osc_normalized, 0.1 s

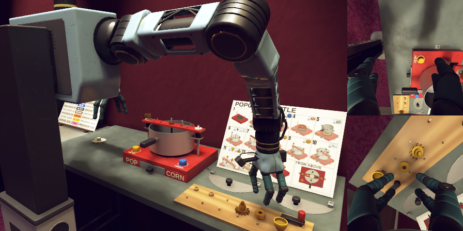R 273 -531 906, 6 -5 -100, 71 70 0, 42, tips 19 -29 131, 19 29 131, -19 28 131, -19 -29 131. L 285 116 1053, 0 0 -100, 100 0 0, 112, tips 19 66 131, 19 -66 131, -19 -66 131, -19 66 131. Base. Camera -400 -687 1301, 79 56 -25, 57 -82 -1

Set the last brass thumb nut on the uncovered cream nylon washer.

[0.000, -0.001, -0.003, 0.000, 0.000, 0.000, 0.25, 0.000, 0.000, 0.000, 0.000, 0.000, 0.000, 0.000, 0.000, 0.000, 0.000, 0.000, 0.000, 0.000, 0.000, 0.000, 0.000, 0.000, 0.000, -1.00, 0.000, 0.000, 0.000, 0.000, 0.000, 0.000, 0.000, 0.000, 0.000, 0.000, 0.000, 0.000, 0.000, 0.000, 0.000]
